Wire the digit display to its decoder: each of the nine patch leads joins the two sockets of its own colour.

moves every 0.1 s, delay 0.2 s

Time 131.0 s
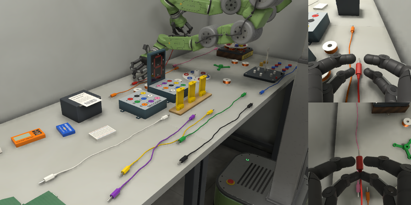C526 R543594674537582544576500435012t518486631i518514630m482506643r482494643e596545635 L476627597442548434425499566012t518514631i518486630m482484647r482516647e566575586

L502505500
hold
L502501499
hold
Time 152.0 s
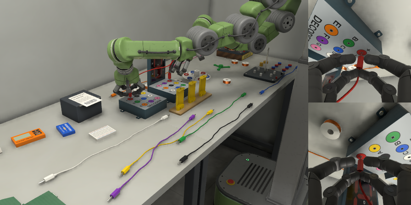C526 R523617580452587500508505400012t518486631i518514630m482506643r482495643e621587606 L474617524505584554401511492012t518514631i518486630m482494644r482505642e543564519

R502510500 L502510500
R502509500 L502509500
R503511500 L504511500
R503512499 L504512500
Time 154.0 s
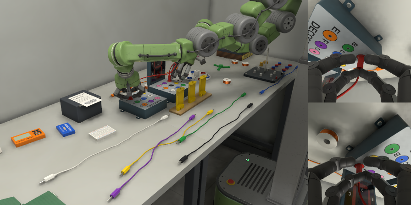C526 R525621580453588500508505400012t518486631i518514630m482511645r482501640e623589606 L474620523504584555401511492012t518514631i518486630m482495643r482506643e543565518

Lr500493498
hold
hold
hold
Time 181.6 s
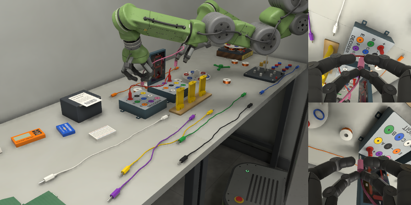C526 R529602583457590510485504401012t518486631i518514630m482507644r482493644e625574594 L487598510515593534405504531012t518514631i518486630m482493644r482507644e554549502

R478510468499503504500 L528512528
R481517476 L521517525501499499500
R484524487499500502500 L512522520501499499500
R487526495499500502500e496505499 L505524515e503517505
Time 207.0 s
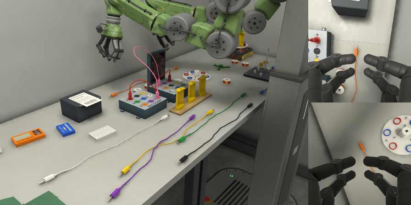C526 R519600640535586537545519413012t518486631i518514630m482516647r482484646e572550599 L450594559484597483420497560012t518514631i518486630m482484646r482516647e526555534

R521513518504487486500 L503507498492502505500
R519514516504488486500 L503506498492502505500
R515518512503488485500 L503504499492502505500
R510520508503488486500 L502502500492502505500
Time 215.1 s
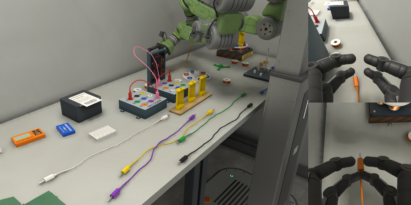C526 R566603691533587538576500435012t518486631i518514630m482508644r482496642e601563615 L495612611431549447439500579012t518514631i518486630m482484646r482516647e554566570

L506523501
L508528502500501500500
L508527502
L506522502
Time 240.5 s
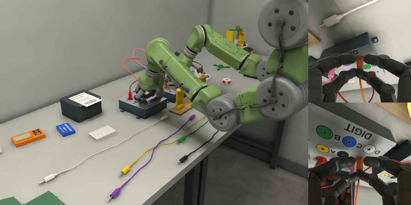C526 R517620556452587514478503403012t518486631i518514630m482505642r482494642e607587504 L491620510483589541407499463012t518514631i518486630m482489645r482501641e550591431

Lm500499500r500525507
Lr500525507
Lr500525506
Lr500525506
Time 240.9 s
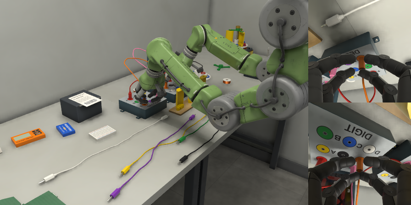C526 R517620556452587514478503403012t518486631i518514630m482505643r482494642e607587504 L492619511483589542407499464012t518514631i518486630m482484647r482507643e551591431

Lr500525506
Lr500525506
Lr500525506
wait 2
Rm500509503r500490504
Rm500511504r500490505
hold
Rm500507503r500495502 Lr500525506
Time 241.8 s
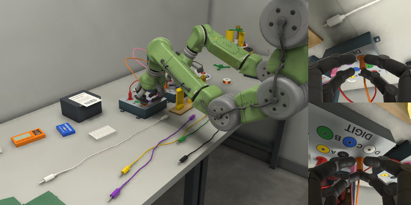C526 R517620557452587514478503403012t518486631i518514630m482505643r482494642e607587504 L493619511483589542407499464012t518514631i518486630m482484647r482510644e551591431

Rm500503501
hold
hold
hold
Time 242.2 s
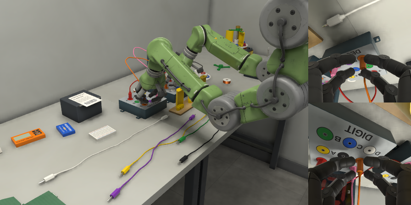C526 R517620557452587514478503403012t518486631i518514630m482516647r482484647e607587504 L493619511483589542407499464012t518514631i518486630m482484647r482510644e551591431

hold
hold
hold
hold
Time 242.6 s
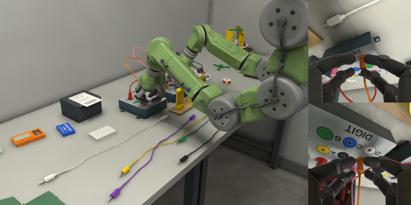C526 R517620557452587514478503403011t518486631i518514630m482516647r482484647e607587504 L493619511483589542407499464012t518514631i518486630m482484647r482510644e551591431

hold
R499501499
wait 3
R501491499501498499500 L496491498499500501500
R503481499501497498500 L496481497497501501500
R505472499502496497500 L496469496495502501500r500517504
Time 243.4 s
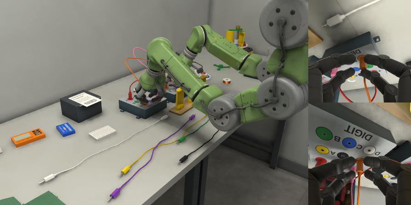C526 R517620556452587513478503402011t518486631i518514630m482516647r482484647e606586504 L493619511483589542407499464012t518514631i518486630m482484647r482510644e551591431

R506466498503494496500 L501465493493503501500r500495499
R507465496503493495500 L501465489492504502500r500487498
R506469494503492494500 L497469485491505502500r500488498
R503477490504490493500 L490478479489506501500
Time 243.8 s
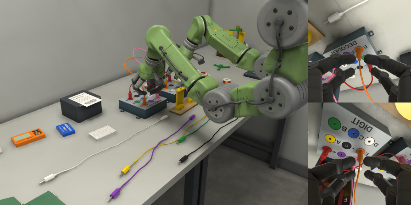C526 R519610556455588513484507401011t518486631i518514630m482516647r482484647e605582505 L491609509483592536406495467011t518513631i518486630m482484647r482529649e548586434

R499486487504489492500 L482487473487507502500
R497493483505488491500 L476496466486508503500
R496497480506486491500 L473501462485509503500
R495499479506485491500 L472503460484509503500
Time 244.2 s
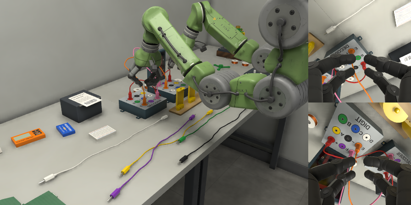C526 R520600553462592512499513401011t518486631i518514630m482516647r482484647e601576506 L487599500482596523403488477012t518514631i518486630m482484647r482517647e544577437

R495499480505486490500 L472502460483509503500
R496499479505486490500 L473502461483509503500
R495498479506486491500 L473503462484509503500
R495499479506486491500 L473503462484509504500
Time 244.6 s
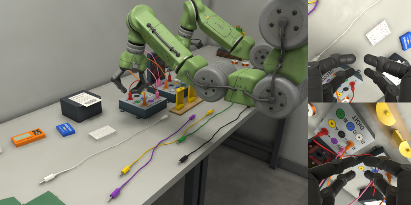C526 R518599544473595513523519405011t518486631i518514630m482516647r482484647e597571503 L474600483480598503402480494012t518514631i518486630m482484647r482517647e540570435

R495499479506486490500 L473503461484509504500
R495499479506486490500 L472503462484509504500
R495499479505486491500 L472504462484509503500
R494499479505486491500 L473504462483509503500
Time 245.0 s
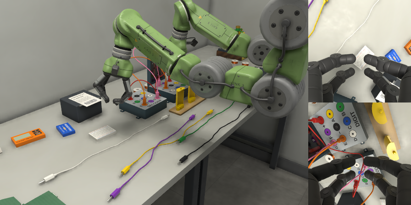C526 R516599535484597517545523414011t518486631i518514630m482516647r482484647e593566499 L462602466475595483404477513012t518514631i518486630m482484647r482517647e536567433

R495499478506486490500 L474504462483509504500
R495498478506485490500 L474503463484509504500
R494499478506485491500 L474504463484509504500
R494499478506486491500 L473504463484509504500
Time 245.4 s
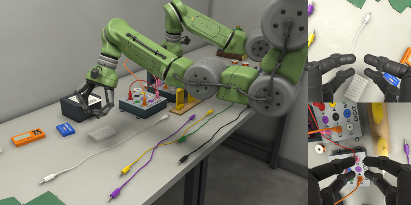C526 R513599525496597524568520430011t518486631i518514630m482516647r482484647e587560492 L447604446466586462408479534012t518514631i518486630m482484647r482517647e532568431

R495500478505486491500 L473504463484509504500
R495500478505486491500 L474505463484509504500
R495500478506486491500 L475506464484510504500
R494499479506486491500 L476507467484510504500
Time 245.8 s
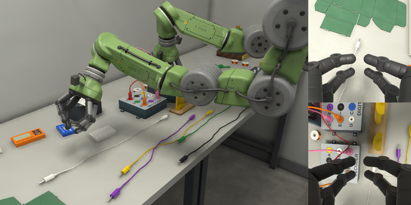C526 R510599516503595532584515448011t518486631i518514630m482516647r482484647e582555487 L434605430457574448415485550012t518514631i518486630m482484647r482517647e530572428

R495499481506486491500e487495487 L479509470484510504500e499507496
R496499485506486491500 L484514477484510505500e503512493
R497499490505487491500 L490517485486509504500
R499500495503492494500 L496512493491506503500
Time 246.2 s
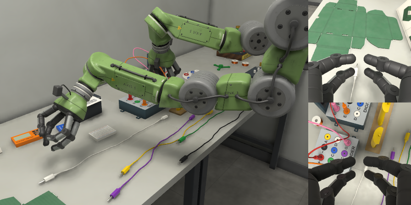C526 R507599508508591540594507466011t518486631i518514630m482516647r482484647e579553482 L424608417447560440422494562012t518514631i518486630m482484647r482517647e529575425

hold
hold
hold
hold
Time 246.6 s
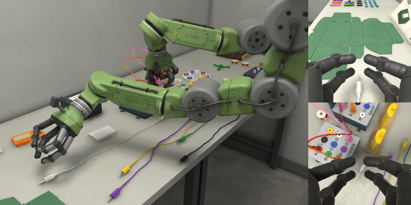C526 R506599505511588546598499478011t518486631i518514630m482516647r482484647e576551479 L421613412440549437428500569012t518514631i518486630m482484647r482517647e531579423

hold
R502499500
R503498501
hold
hold
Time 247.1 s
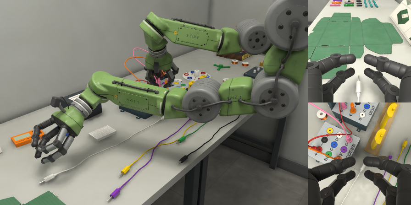C526 R506599505511588546597499478011t518486631i518514630m482516647r482484647e576551479 L421613413439549437428500570012t518514631i518486630m482484647r482517647e531579423

hold
L501499500
L502502501
L504507504
L507514507
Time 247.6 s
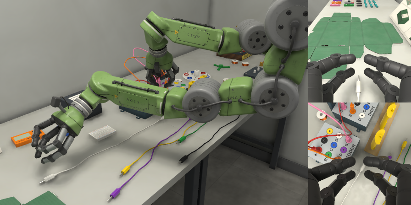C526 R506598506511588546597499478011t518486631i518514630m482516647r482484647e576551479 L421613413439549437428500570012t518514631i518486630m482484647r482517647e531579423

Re499507500 L510519509e501502502
L510521509
L509520508
L507518507
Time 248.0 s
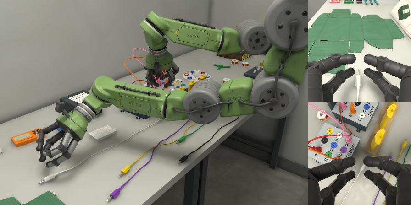C526 R506598506511588546597500478011t518486631i518514630m482516647r482484647e576552479 L423619415439549437428500570012t518514631i518486630m482484647r482517647e532580424

L506516506
L505513504
L504511502
L502507501
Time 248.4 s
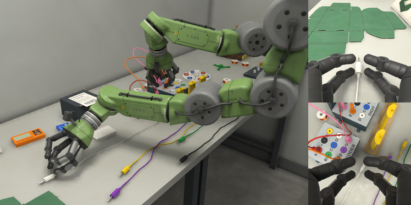C526 R506598506511588546597499478011t518486631i518514630m482516647r482484647e576553479 L426627418439549437428500570012t518514631i518486630m482484647r482517647e533582425

L502503500
hold
hold
hold
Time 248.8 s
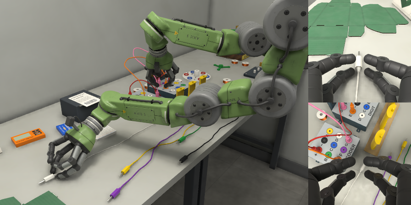C526 R506598506511588546597499478011t518486631i518514630m482516647r482484647e576553479 L427631419439549437428500570012t518514631i518486630m482484647r482517647e533583426

hold
hold
L502498501
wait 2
L501499500
hold
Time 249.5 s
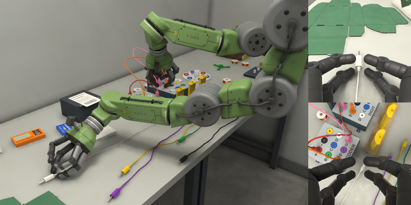C526 R506598506511588546597499478011t518486631i518514630m482516647r482484647e576553479 L427631419439549437428500570012t518514631i518486630m482484647r482517647e533584426

Lm500517494r500482493
hold
hold
hold
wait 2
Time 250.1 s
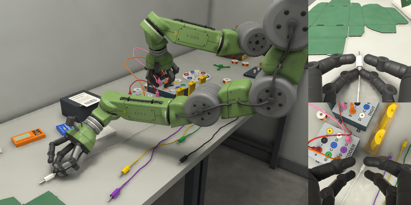C526 R506598506511588546597499478011t518486631i518514630m482516647r482484647e576553479 L427631419439549437428500570012t518514631i518486630m482493644r482507644e533583426

hold
hold
hold
hold
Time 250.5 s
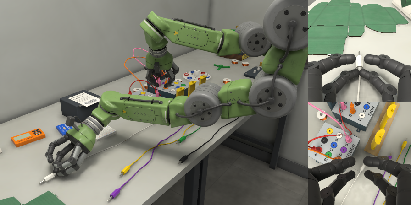C526 R506598506511588546597499478011t518486631i518514630m482516647r482484647e576553479 L427631419439549437428500570012t518514631i518486630m482493644r482507644e533583426

L501495500501499500500
L502489499502498499500
R502500499502498500500 L510479496506495497500e501495498
R502500499504497500500 L520472492509492494500e506493495
R502500499507495500500 L531470489510490493500
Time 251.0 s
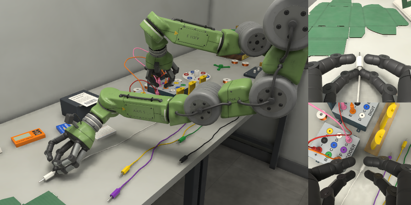C526 R506598506511588546598500478011t518486631i518514630m482516647r482484647e576553479 L427628419441551437427499568012t518514631i518486630m482493644r482507644e533583426

R501501498509494500500 L539472486511490493500
R501502498510493500500 L544475484511490493500
R501501499510493500500 L547475484511489493500
R501502499511493499500 L548476484510489493500
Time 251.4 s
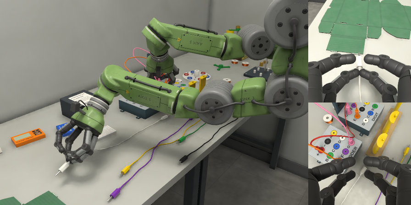C526 R506599505507582556599501486011t518486631i518514630m482516647r482484647e578554477 L441616413455566440418497557012t518514631i518486630m482493644r482507644e539580421

R500502498511493499500 L547477483510490493500
R500505494510493500500 L540480478509490493500e515494489
R498507489508494500500 L530483473508491494500
R496511482507495500500 L515488466507493495500
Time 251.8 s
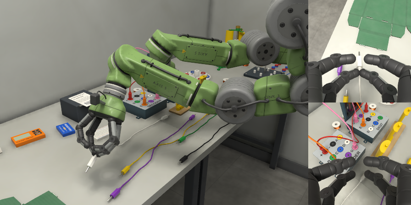C526 R505600505502572569600501496011t518486631i518514630m482516647r482484647e580558473 L461607406470579446411497545012t518514631i518486630m482493644r482507644e550576415

R493513478505497500500 L503492462505494495500
R493517478503498500500 L498497470504496496500
R494517481502498500500 L497499483502497498500
R498517488 L503499502
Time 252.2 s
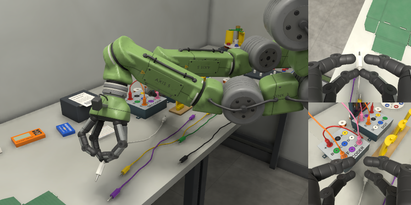C526 R502605497498565576600500502011t518486631i518514630m482516647r482484647e579562468 L466603391481585452407499536012t518514631i518486630m482493644r482507644e551573411

R501515494 L508498516500499500500
R502509499 L507498514
hold
Re499506500 Le496512500
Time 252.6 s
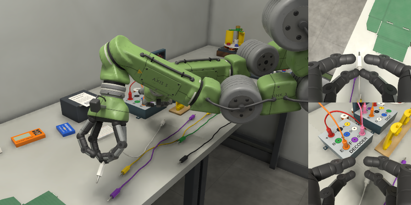C526 R501612492497564577600500504011t518486631i518514630m482516647r482484647e577564465 L467603393483586453406500534012t518514631i518486630m482493644r482507644e550572411

Le496513500
hold
hold
hold
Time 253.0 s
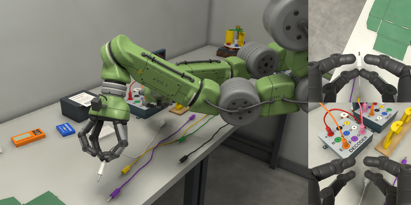C526 R501613492497565576600500504011t518486631i518514630m482516647r482484647e577566465 L467603393483586453406500534012t518514631i518486630m482493644r482507644e549575411

hold
L502499501
L502500501
hold
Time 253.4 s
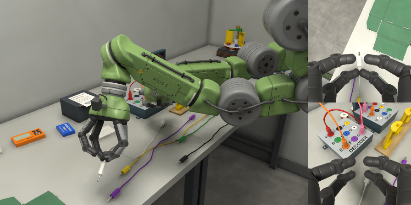C526 R501612492497565576600500504011t518486631i518514630m482516647r482484647e577566465 L467603393483586452406500534012t518514631i518486630m482493644r482507644e549575411

hold
R502498501
hold
R503503499500501500500
